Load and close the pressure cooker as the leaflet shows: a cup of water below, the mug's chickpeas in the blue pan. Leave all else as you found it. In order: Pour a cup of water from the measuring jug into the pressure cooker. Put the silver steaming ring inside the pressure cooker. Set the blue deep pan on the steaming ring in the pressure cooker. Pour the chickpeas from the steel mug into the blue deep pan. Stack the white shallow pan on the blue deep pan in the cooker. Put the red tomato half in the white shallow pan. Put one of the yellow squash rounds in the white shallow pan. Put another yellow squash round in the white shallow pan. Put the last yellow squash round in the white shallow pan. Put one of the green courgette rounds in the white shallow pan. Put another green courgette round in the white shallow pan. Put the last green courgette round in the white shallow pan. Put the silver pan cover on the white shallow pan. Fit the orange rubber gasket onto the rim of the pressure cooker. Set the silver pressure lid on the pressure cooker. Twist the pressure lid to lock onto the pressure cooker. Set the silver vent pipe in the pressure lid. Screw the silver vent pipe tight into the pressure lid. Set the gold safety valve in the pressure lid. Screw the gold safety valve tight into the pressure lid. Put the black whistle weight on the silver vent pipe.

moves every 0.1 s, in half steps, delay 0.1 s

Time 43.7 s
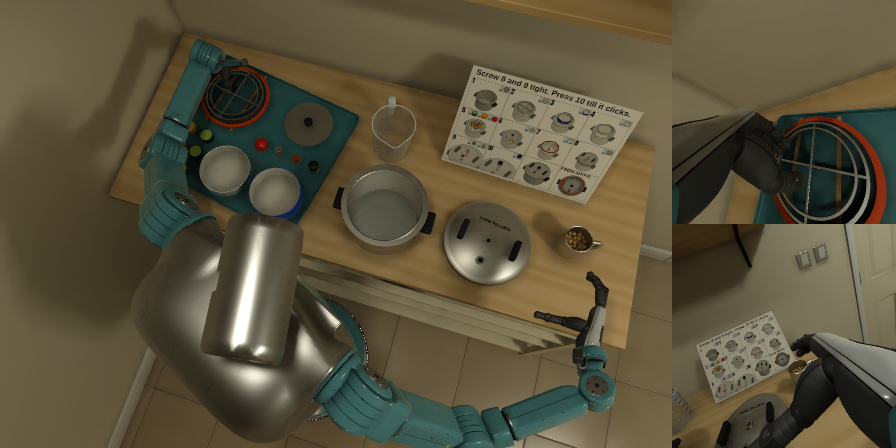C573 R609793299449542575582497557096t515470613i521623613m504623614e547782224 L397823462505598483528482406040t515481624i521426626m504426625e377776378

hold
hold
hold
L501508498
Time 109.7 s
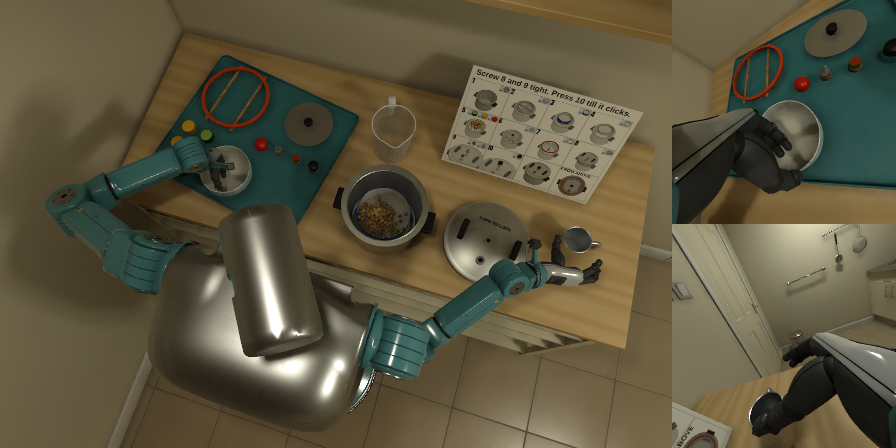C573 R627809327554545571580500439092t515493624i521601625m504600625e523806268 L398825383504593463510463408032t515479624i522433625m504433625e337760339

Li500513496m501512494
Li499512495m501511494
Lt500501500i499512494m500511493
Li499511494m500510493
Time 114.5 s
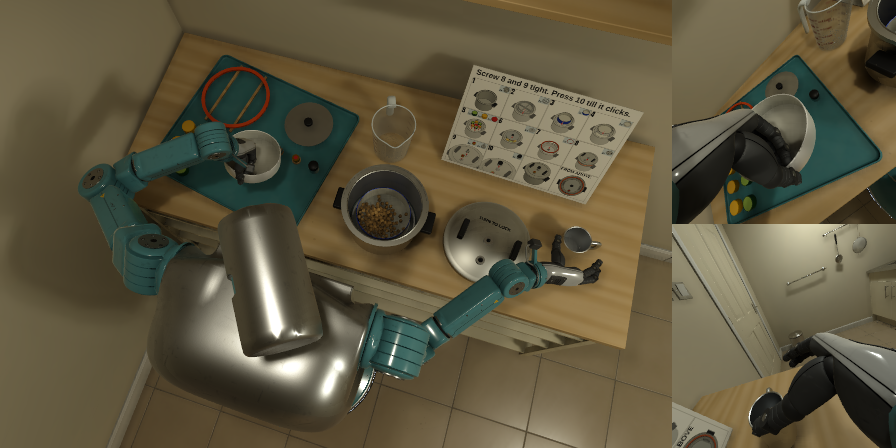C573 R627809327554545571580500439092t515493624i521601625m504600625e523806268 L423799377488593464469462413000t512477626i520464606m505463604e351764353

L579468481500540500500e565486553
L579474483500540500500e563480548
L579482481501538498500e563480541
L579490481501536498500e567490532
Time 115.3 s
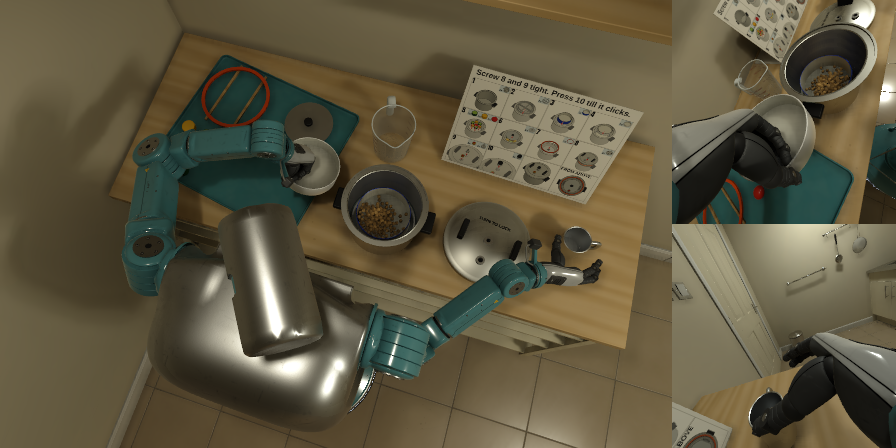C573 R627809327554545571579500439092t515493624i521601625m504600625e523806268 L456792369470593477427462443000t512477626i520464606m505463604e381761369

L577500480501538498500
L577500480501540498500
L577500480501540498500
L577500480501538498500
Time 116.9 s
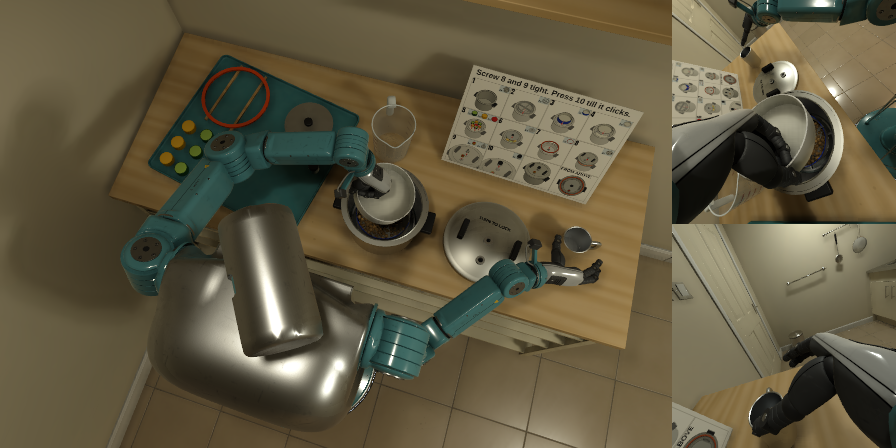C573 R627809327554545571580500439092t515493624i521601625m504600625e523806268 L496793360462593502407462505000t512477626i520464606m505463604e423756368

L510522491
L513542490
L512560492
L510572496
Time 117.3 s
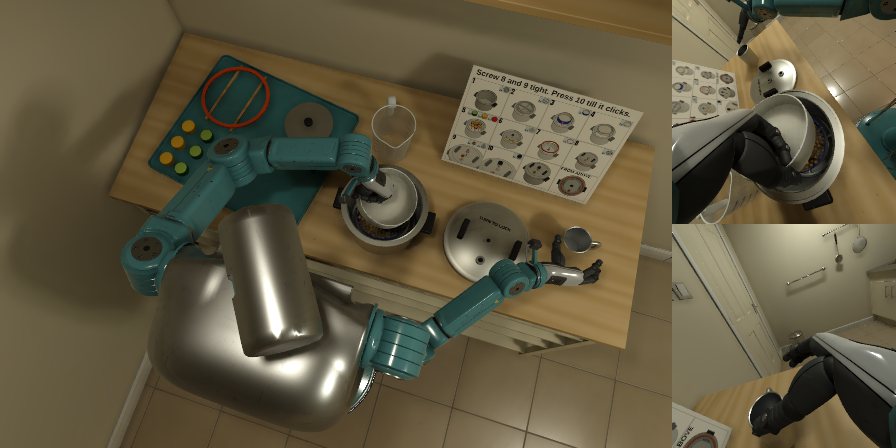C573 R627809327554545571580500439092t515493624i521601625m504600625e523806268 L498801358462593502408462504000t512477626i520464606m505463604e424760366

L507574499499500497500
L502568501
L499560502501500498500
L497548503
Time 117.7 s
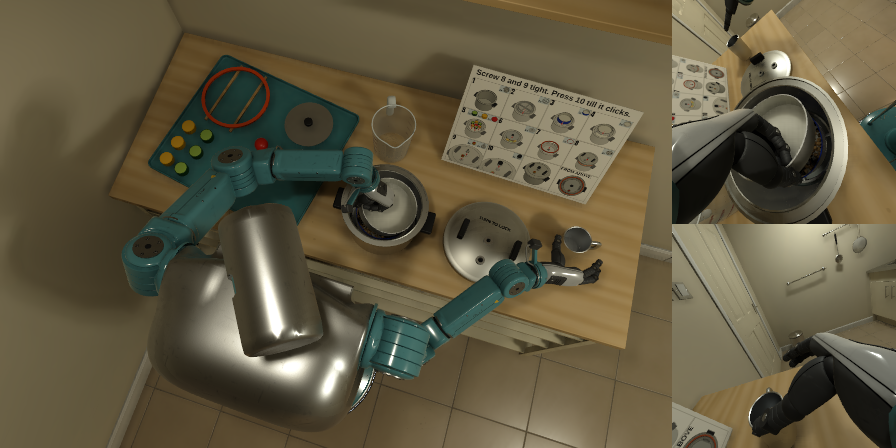C573 R627809327554545571580500439092t515493624i521601625m504600625e523806268 L499814358463593501407463505000t512477626i520464606m505463604e424766363

L492540503
L490536502
L492536503
L495530502i499504497m501501496
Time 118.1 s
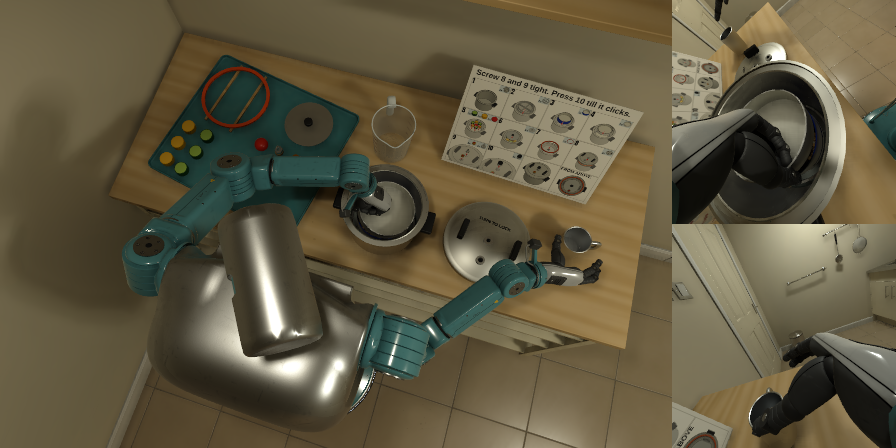C573 R627809327554545571580500439092t515493624i521601625m504600625e523806268 L498823359464593502407464504000t512477626i519464605m505464603e421771361

L497520501
L500510500
Lm502501495
Lm501502496
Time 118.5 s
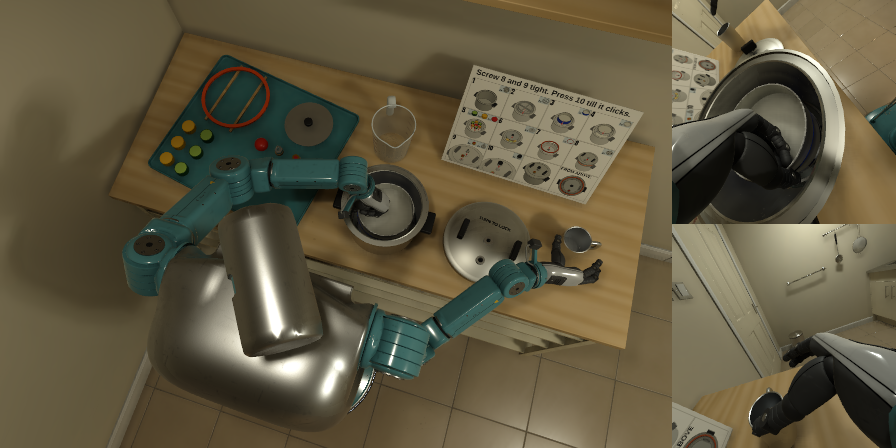C573 R627809327554545571580500439092t515493624i521601625m504600625e523806268 L497826359464593501407464504000t511477626i519463605m506464601e421772361

hold
hold
Lm498500504
hold
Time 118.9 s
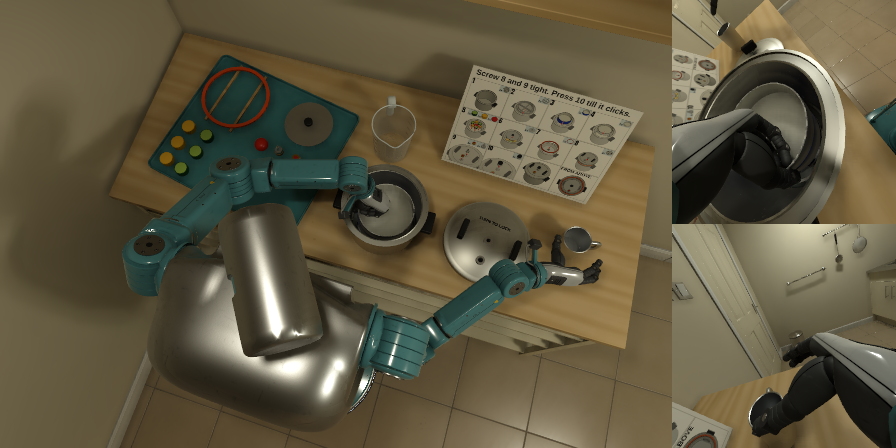C573 R627809327554545571580500439092t515493624i521601625m504600625e523806268 L497826359464593501407464504000t512475625i519463605m506464598e421772361

hold
L500498500m499500504
L501492503i499504497m500501503
hold
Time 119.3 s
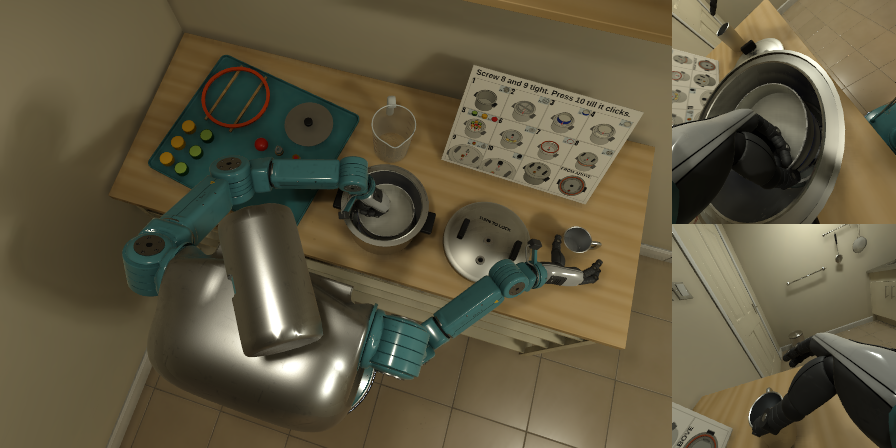C573 R627809327554545571580500439092t515493624i521601625m504600625e523806268 L498825359464593502407464504000t511475625i519463606m504463601e421771361

L500496504
L497498503
L495500502
L493500501e496494505
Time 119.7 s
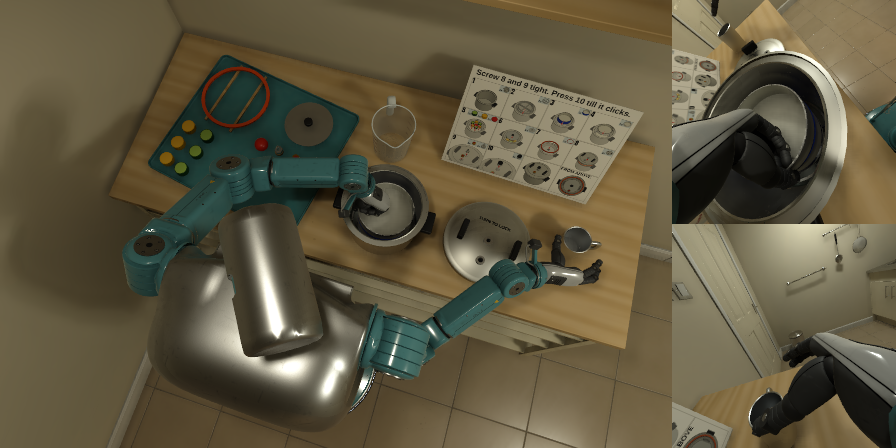C573 R627809327554545571580500439092t515493624i521601625m504600625e523806268 L497825360464593502407464505000t511475626i519463606m505463602e421771361

L494502500e496494505
L494502500
L496504500
L497506501
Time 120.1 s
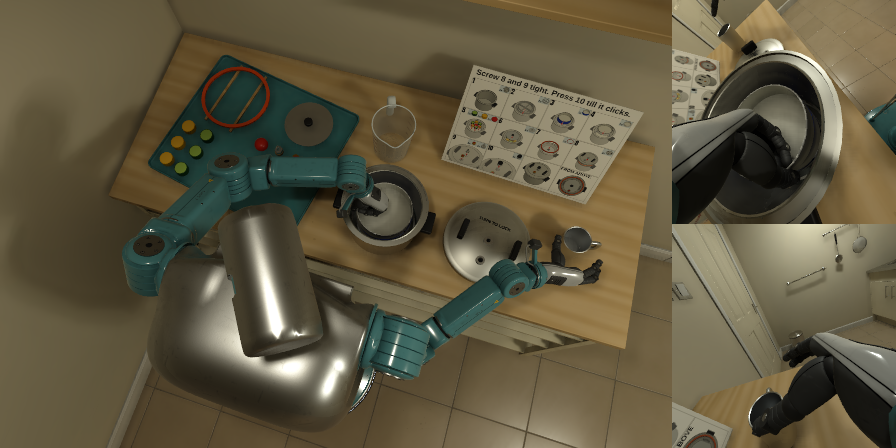C573 R627809327554545571580500439092t515493624i521601625m504600625e523806268 L496825359464593502407464505000t511475626i519463606m505463602e420770362

hold
L499506502
hold
hold
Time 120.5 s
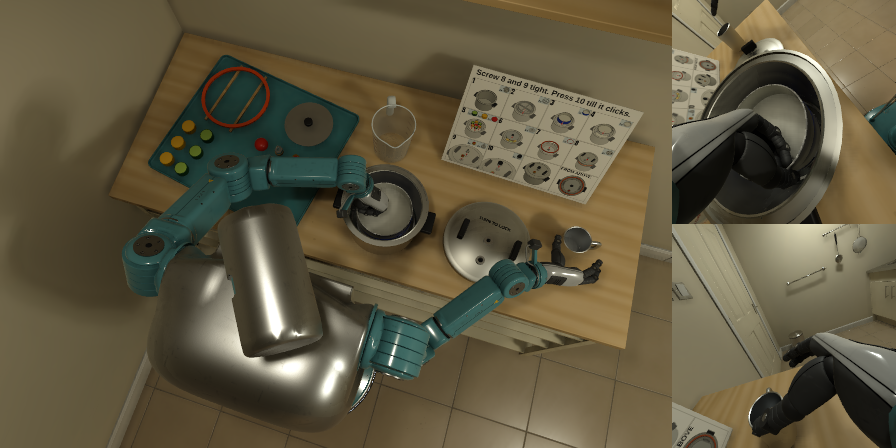C573 R627809327554545571580500439092t515493624i521601625m504600625e523806268 L496825360464593502407464505000t511475626i519463606m505463602e420770362

Lt501489497i501497504m500494507
Lt500488497m500492508
Lt499487497i500497504m500491508
Lt500485497i500499503m500493507
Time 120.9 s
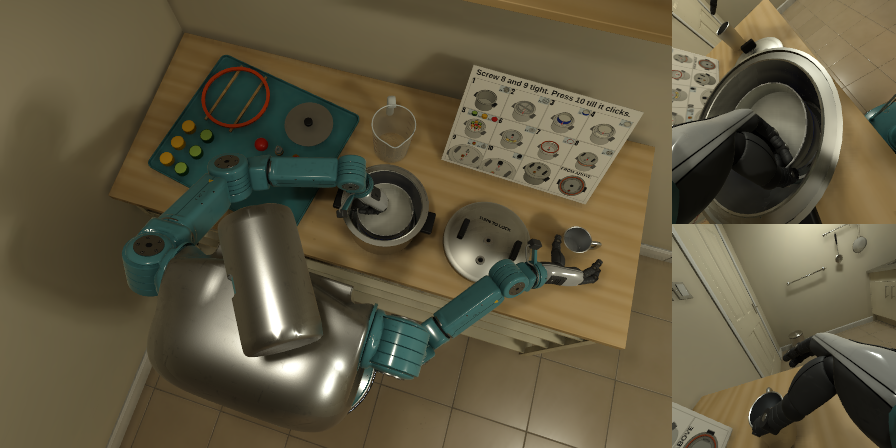C573 R627809327554545571580500439092t515493624i521601625m504600625e523806268 L496825360463593502407463504000t510471624i520459610m505456610e420770362

Lt500483496i500501502m500499504
Lt502481495i498505499m500503501
hold
Lt503497500i499502501m500506499
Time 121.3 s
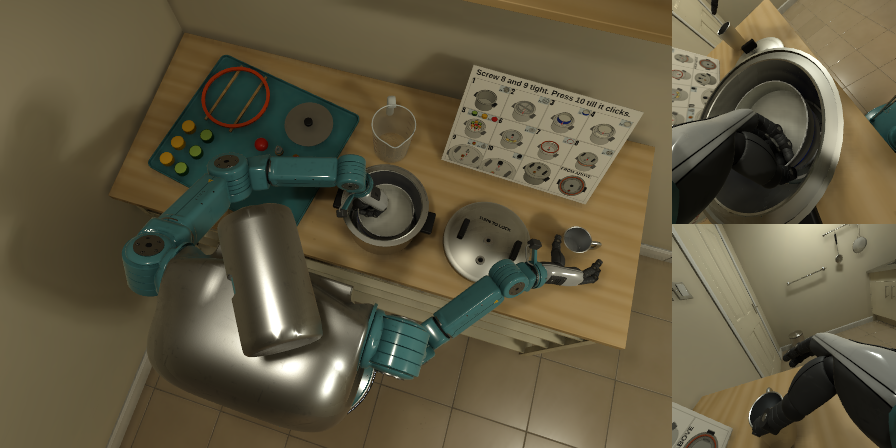C573 R627809327554545571580500439092t515493624i521601625m504600625e523806268 L496825360464593502407464504000t509470624i521457613m504453614e420770362

Lt505496499i498504500m501507499
Lt507494498i498506499
Lt508491498i499505499m499507498
Lt508487497i500502499m500508495
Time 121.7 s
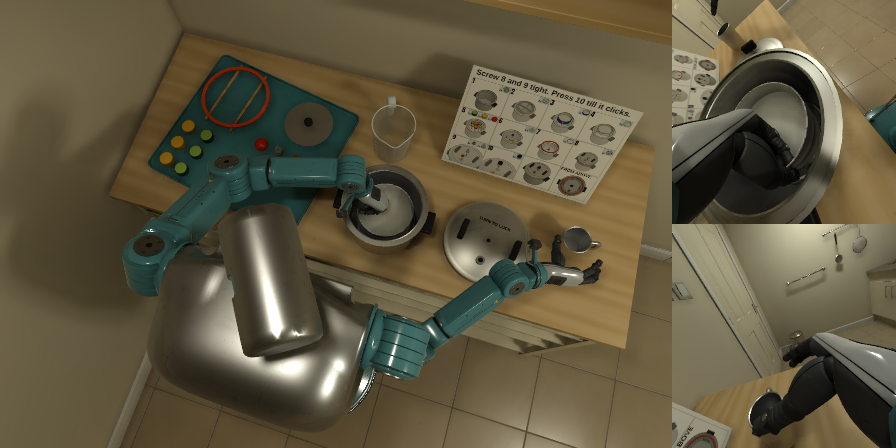C573 R627809327554545571580500439092t515493624i521601625m504600625e523806268 L496826360464593502407464505000t513473625i520460615m505456615e420771362

L500500500t503488498i500501499m500506496
L500488500t500496499m500501498
L500474500t497500500i500500499m500499501
L500458500t497502500i499500500m500497501
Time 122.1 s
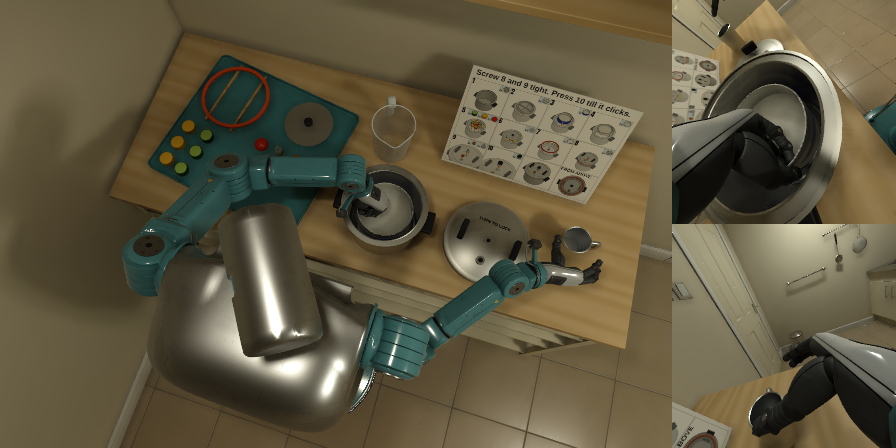C573 R627809327554545571580500439092t515493624i521601625m504600625e523806268 L496824360464593502407464505000t516473625i521459615m505457615e420770362

L504444500i499499500m500497501
L517422501t499503500i500498501m500496501
L528408501t500505500i501491504m500490503
L528414501t501504499i501481507m500482506
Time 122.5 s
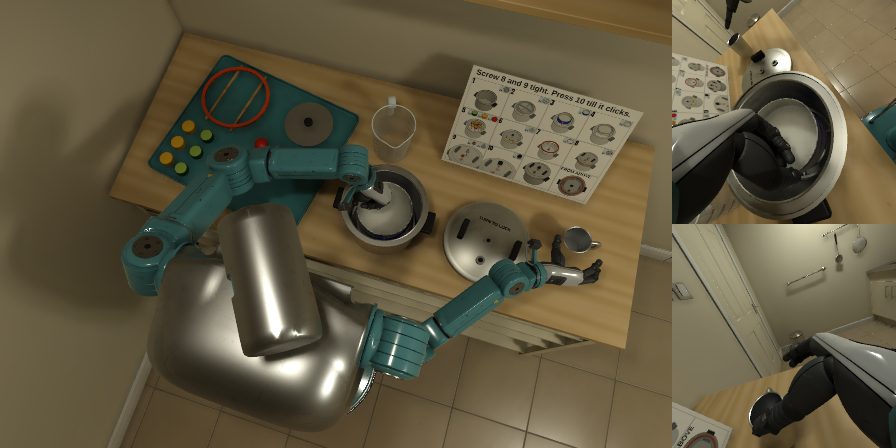C573 R627809327554545571580500439092t515493624i521601625m504600625e523806268 L498810360464593502407464504006t513476625i520457616m505453616e422765364

L522434500t502502500i501479508m499481507e528454510
L513464499t502500500i500482506m499485506e516466509
L504488500t501499500i500489503m499491503
Li500493501m500495502
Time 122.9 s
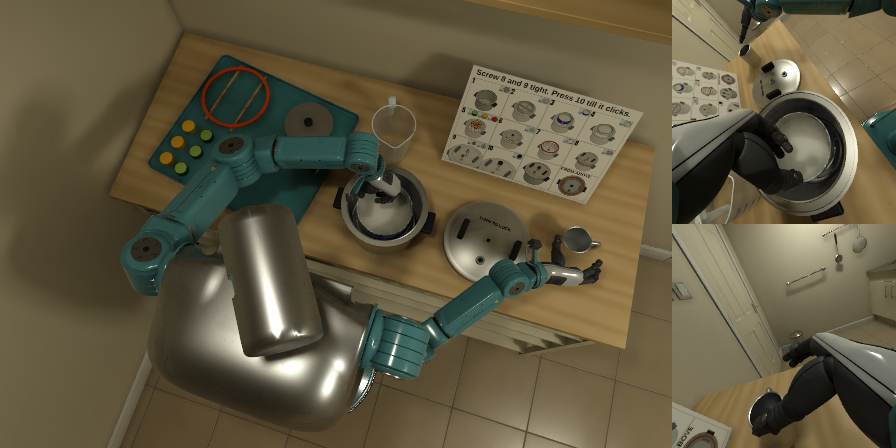C573 R627809327554545571580500439092t515493624i521601625m504600625e523806268 L502799360463593502407463504030t515479625i522434624m504433624e427757366

hold
hold
hold
hold
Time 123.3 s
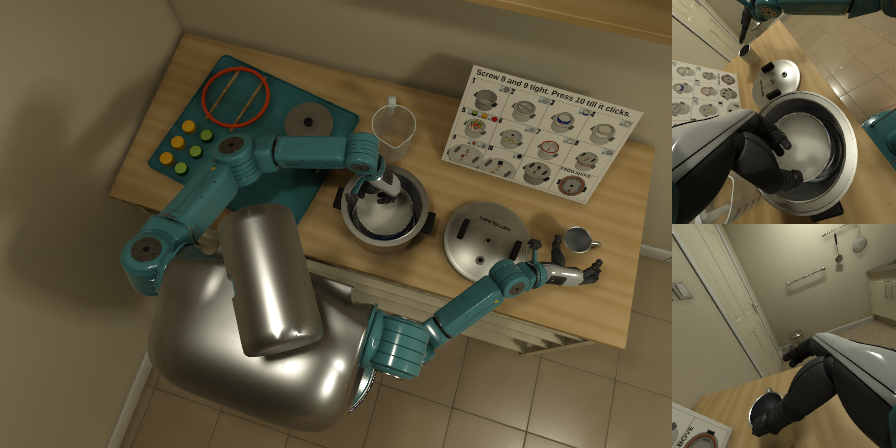C573 R627809327554545571580500439092t515493624i521601625m504600625e523806268 L502799360463593502407463505034t515478624i522429625m504429625e427756366

L503500499500494500500t500495500i499504500m500505500
L503500499499488502500i499509500e501488503
L506502496499484502500t500495500i500506500m500505500e502480505
L506502496500478500500t500496500i500504500m500505500e501476507
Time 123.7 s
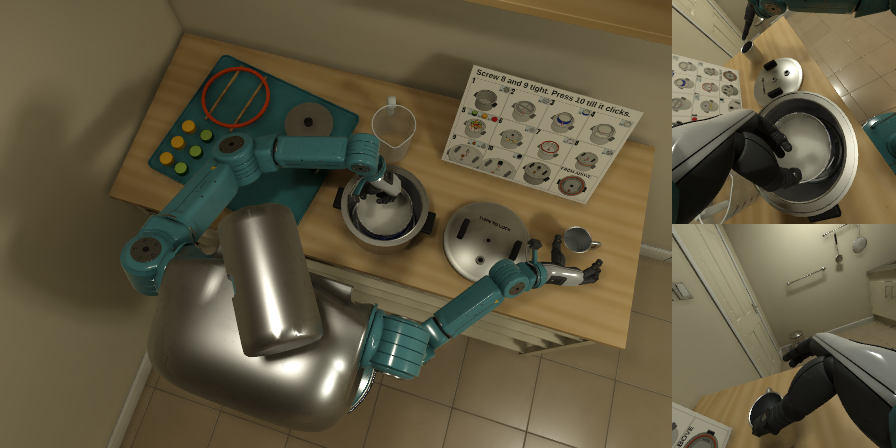C573 R627809327554545571580500439092t515493624i521601625m504600625e523806268 L503799359462593499407462499025t515474624i521435625m504433625e427756366

L509502495498472499500t500496500i500502500m500504500e504476506
L509502493497466501500t500496500e507476505
L509504493497464501500e509476504
L509504493497462501500t501490497i500506498m500504499e507476503
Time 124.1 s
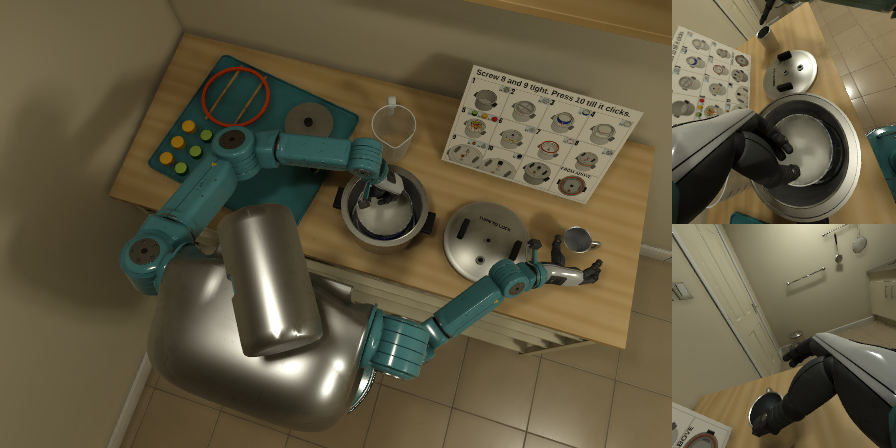C573 R627809327554545571580500439092t515493624i521601625m504600625e523806268 L504799358463592490410462480017t515470624i521438625m504438625e428750368

L509502493497462501500t500498500i500501500m500501500e510476502
L509504493497462501500t501491498i500505499m500503499e512486498
L509504493499464502500t500504501i500497501m500498500
L510504491499464502500m500498501
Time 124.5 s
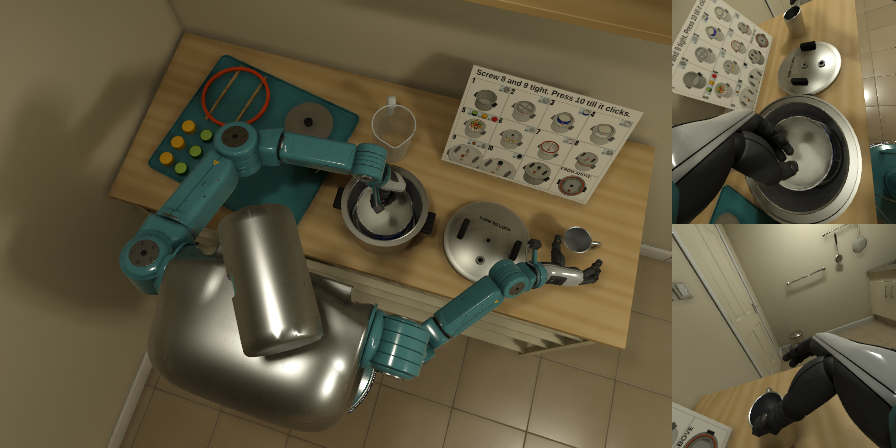C573 R627809327554545571580500439092t515493624i521601625m504600625e523806268 L507800356466592479419460457007t516463623i521441624m504440625e430746368

L510502491497462501500m500498501
L508502492497462501500
L508504492500464500500
L508504490499464502500
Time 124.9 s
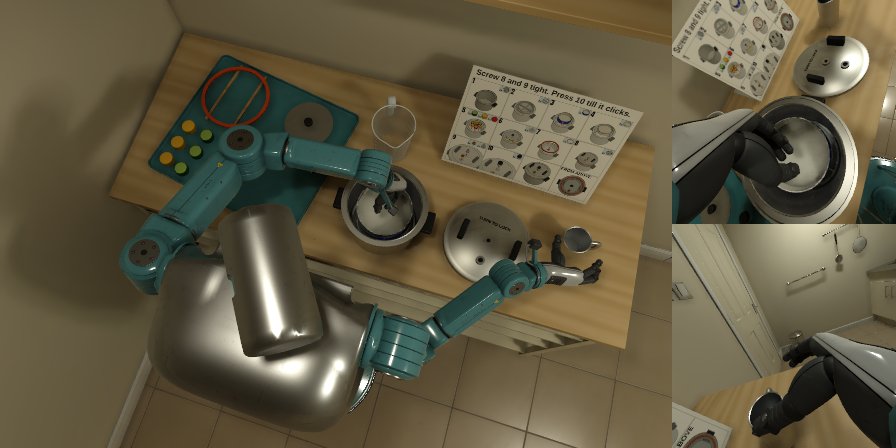C573 R627809327554545571580500439092t515493624i521601625m504600625e523806268 L509801354472591469434459437015t515468624i521438625m504438625e433747366

L508504490497462501500
L508504492497462501500
L508504492497464501500
L510502491499464502500
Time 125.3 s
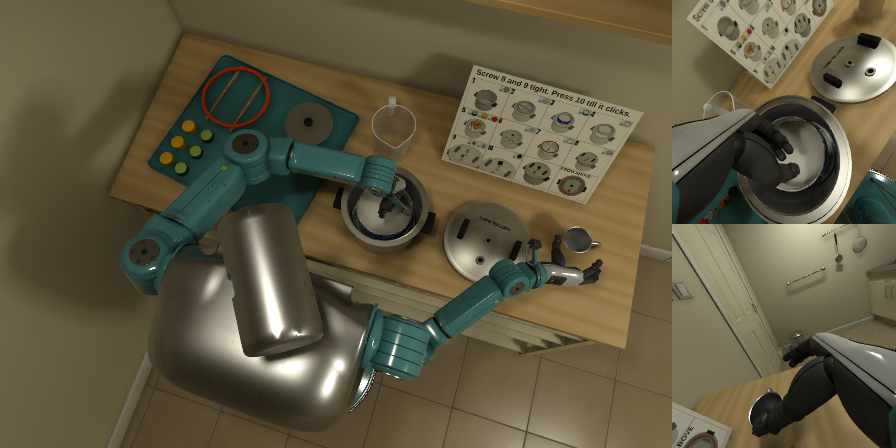C573 R627809327554545571580500439092t515493624i521601625m504600625e523806268 L511802352481590461454457422015t515468624i521438625m504438625e435748364

L508502490499462502500e515498491
L508504490497462501500
L508504492497462501500
L508504490499464502500e515494491
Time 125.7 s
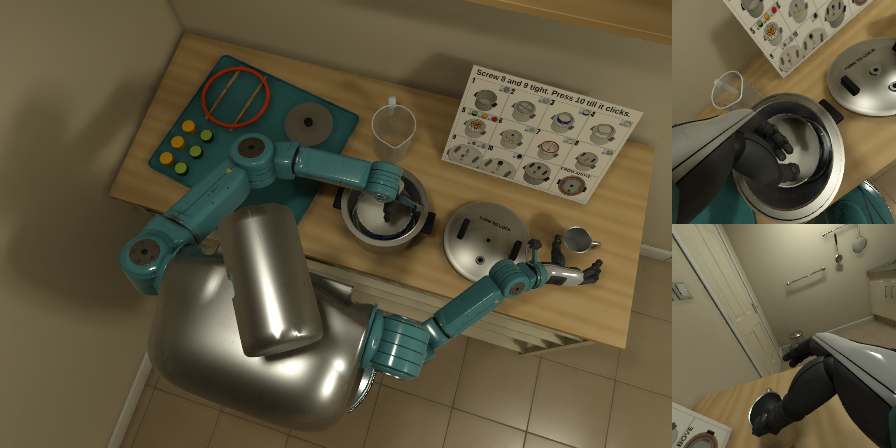C573 R627809327554545571580500439092t515493624i521601625m504600625e523806268 L513802350492590456478456413015t515468624i521438625m504438625e438749362

L508502490499464502500e516484494
L508502490499462502500e515490491
L506504490497462501500e514502488
L506504490497464501500e514506488
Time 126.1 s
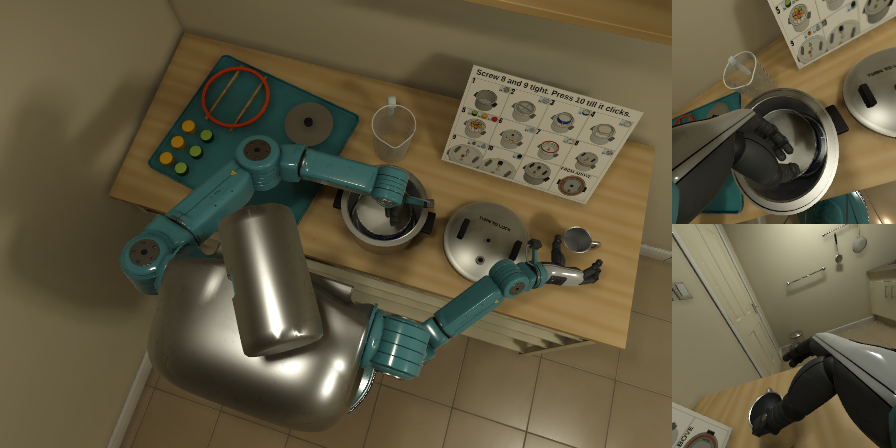C573 R627809327554545571580500439092t515493624i521601625m504600625e523806268 L515803347503589455502455411015t515468624i521438625m504438625e442747360

L508504490497464501500
L508504490497464501500
L506502492499468502500e513494490
L506502492499476502500e511484494
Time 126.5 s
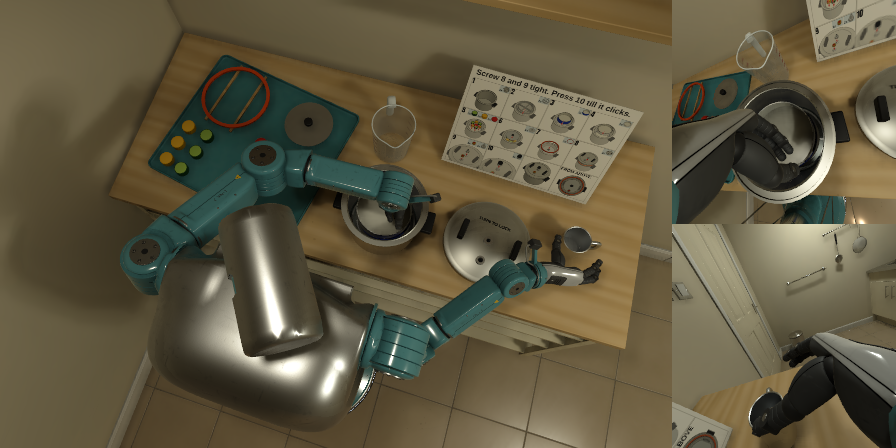C573 R627809327554545571580500439092t515493624i521601625m504600625e523806268 L517804345514588455526453416015t515468624i521438625m504438625e444749358

L505502493500482500500e508488497
L503502497500486500500
L501500498500492500500
hold
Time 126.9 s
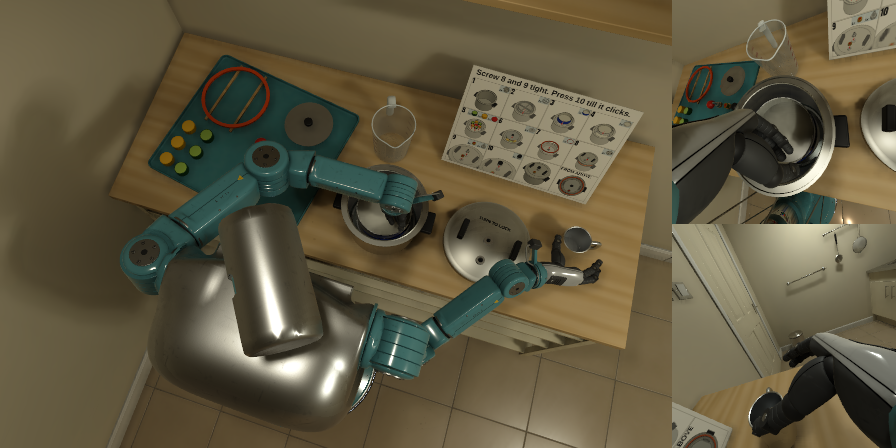C573 R627809327554545571580500439092t515493624i521601625m504600625e523806268 L518804344519588458537453420015t515468624i521438625m504438625e446747357

hold
hold
hold
L501510498
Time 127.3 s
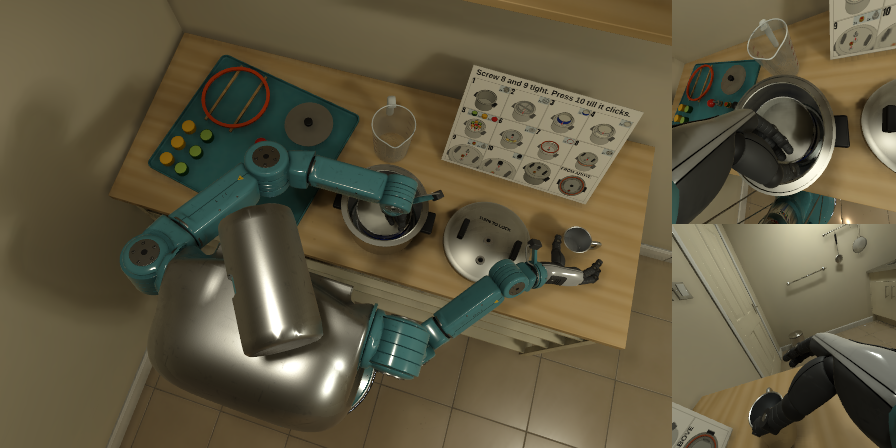C573 R627809327554545571580500439092t515493624i521601625m504600625e523806268 L518804344519588457537453420015t515468624i521438625m504438625e446747357

L502522496
L500536494
L500544494
L500540496
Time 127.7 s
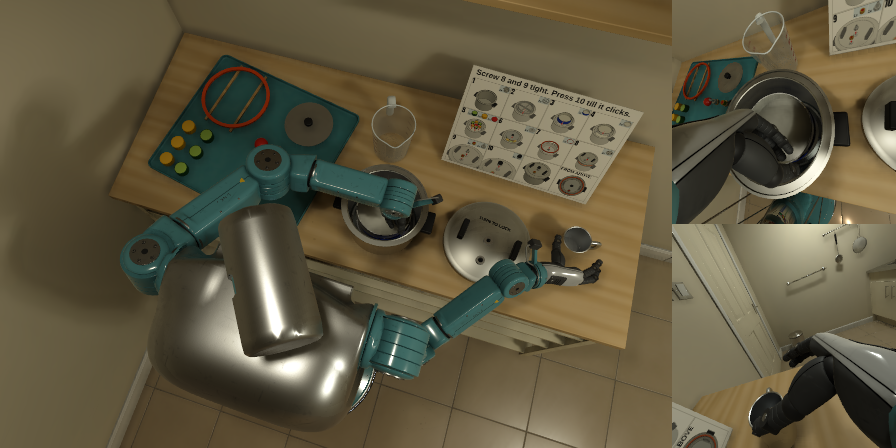C573 R627809327554545571580500439092t515493624i521601625m504600625e523806268 L518809343519588457537453420015t515468624i521438625m504438625e446749356

L500534500
L500530500
L500528500
L500526500e498522490
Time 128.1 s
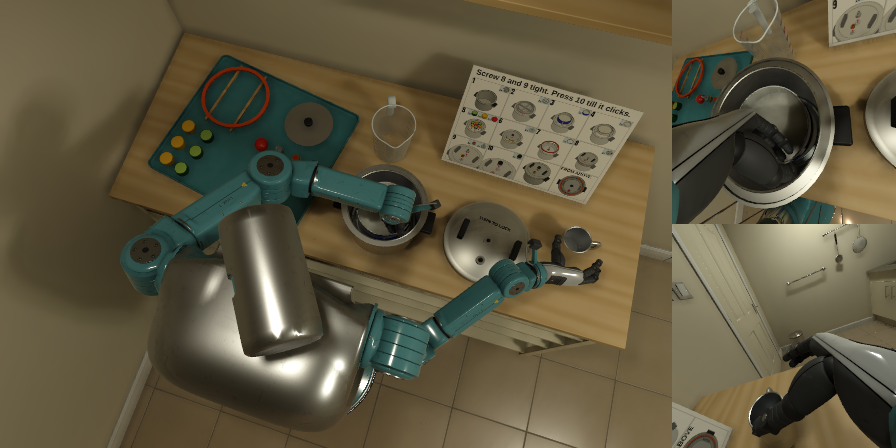C573 R627809327554545571580500439092t515493624i521601625m504600625e523806268 L518817343519588457537453420015t516468624i521438625m504438625e446753354

L500526500t499501501e498526488
L501522498
L501516498
L501510498
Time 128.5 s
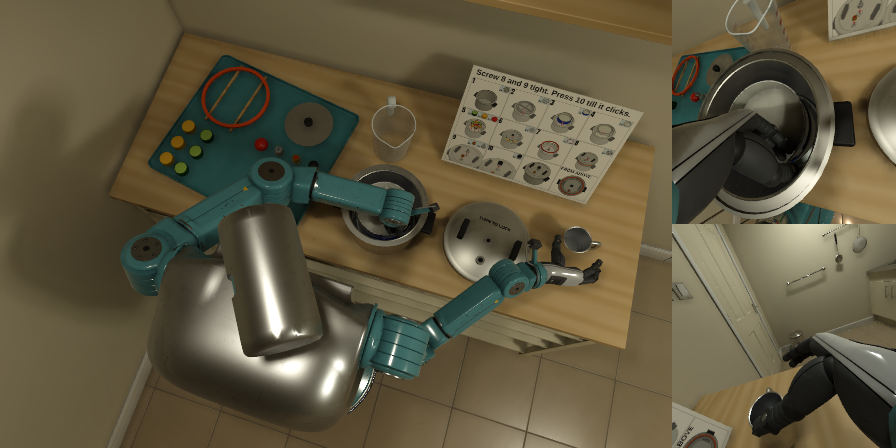C573 R627809327554545571580500439092t515493624i521601625m504600625e523806268 L518822343519588457537453420015t515468624i521438625m504438625e446758352

hold
hold
Lt500502500
Lt500498500i500501500m500503500
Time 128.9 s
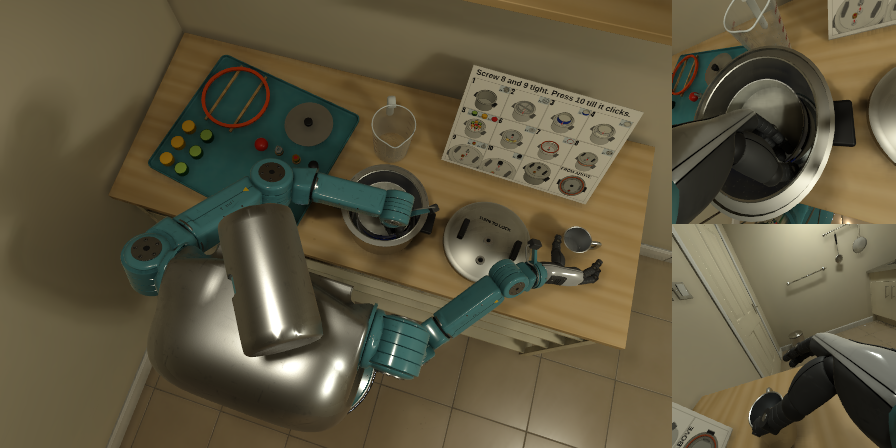C573 R627809327554545571580500439092t515493624i521601625m504600625e523806268 L518822343519588457537453420014t515467624i521438625m504438625e446758352

Lt500495500i500504500m500505500
Lm500501500
Lt500495500i500504501
L500500500t500495500i500504500
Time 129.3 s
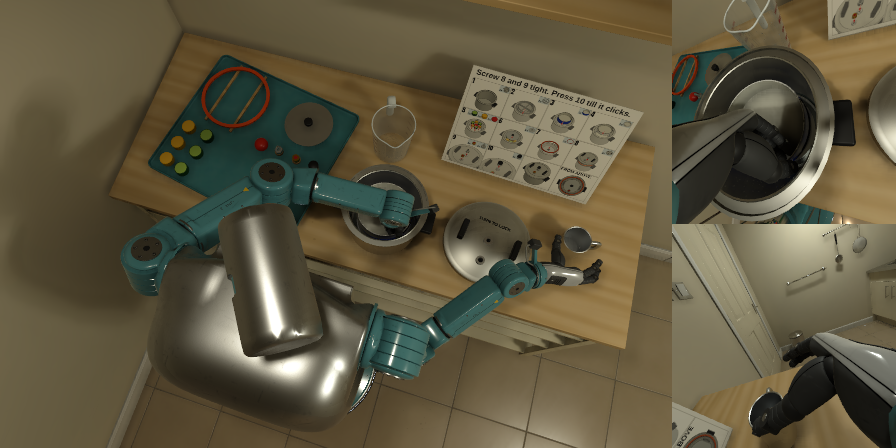C573 R627809327554545571580500439092t515493624i521601625m504600625e523806268 L518822343519588457537453420008t515463624i521441625m504440626e446758352

Lt500499500i500500499m500501500
Lt501493497i500504498m500504499
Lt502486494i499508496m500506497
Lt502482493i499511496m500507497
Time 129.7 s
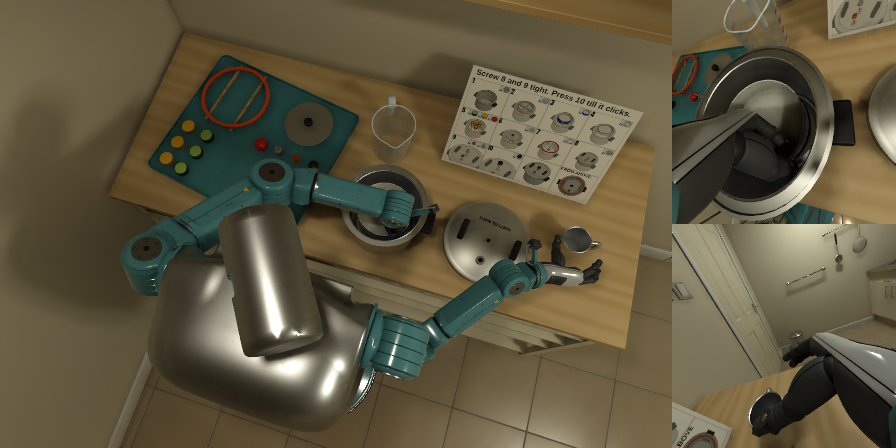C573 R627809327554545571580500439092t515493624i521601625m504600625e523806268 L518822343519588458537453420005t515461624i521443625m504441625e446758352

Lt502484494
hold
Li500508497
Lt501484494
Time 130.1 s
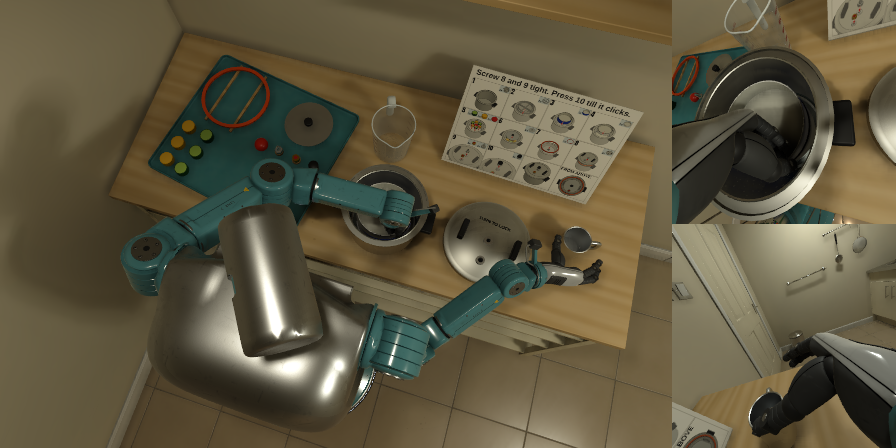C573 R627809327554545571580500439092t515493624i521601625m504600625e523806268 L518822343519589458537454419003t515461624i520444624m504441625e446758352

hold
hold
L499498502496500498500
L499496502494500498500
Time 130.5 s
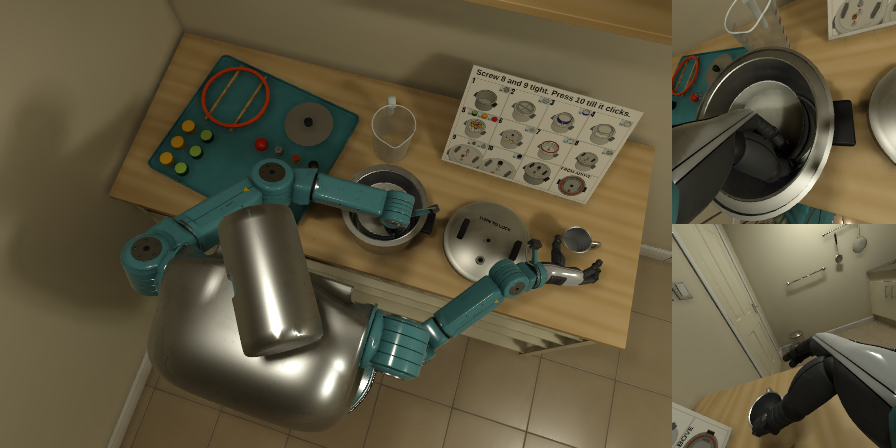C573 R627809327554545571580500439092t515493624i521601625m504600625e523806268 L518822343519589458537454419003t515461624i521444624m504441625e446758352

L499494502493500495500
hold
L501498498
L502498494
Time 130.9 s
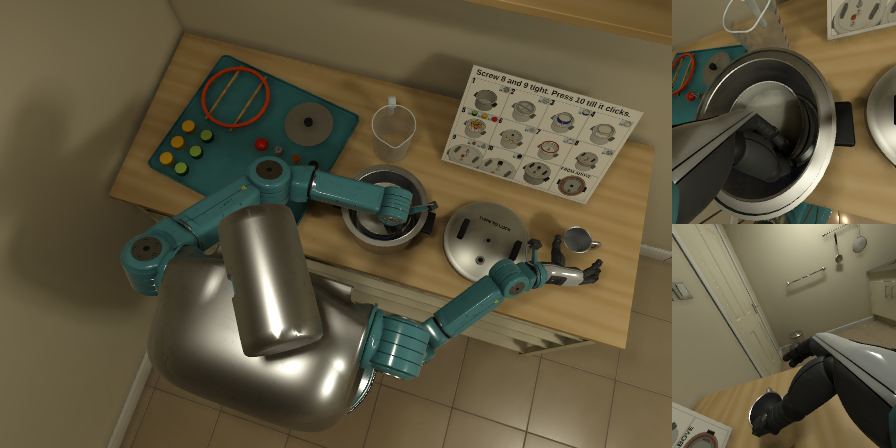C573 R627809327554545571580500439092t515493624i521601625m504600625e523806268 L518821343521587456536451421003t515460624i521444624m504442625e445758353

L505500493
L504500495496500498500
L501500498494500498500
L499502502493498497500
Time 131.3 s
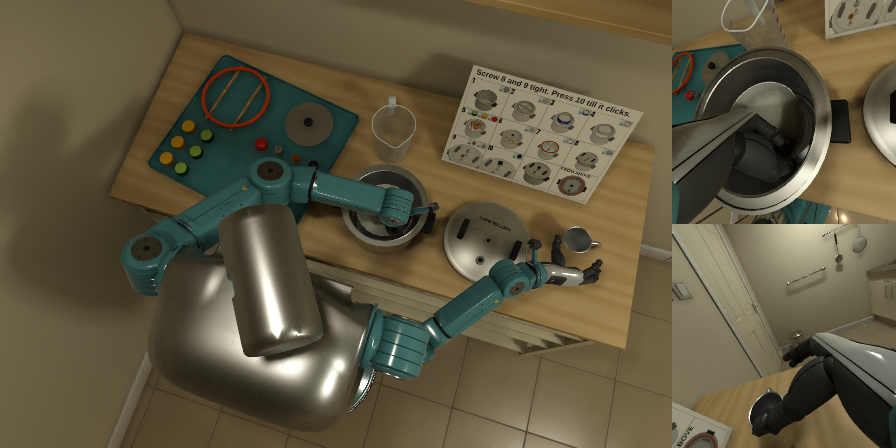C573 R627809327554545571580500439092t515493624i521601625m504600625e523806268 L519821342521587455536450421002t515460624i521444624m504442625e446758353

L499504502
L499504502500500500500
L500506500
L500506500
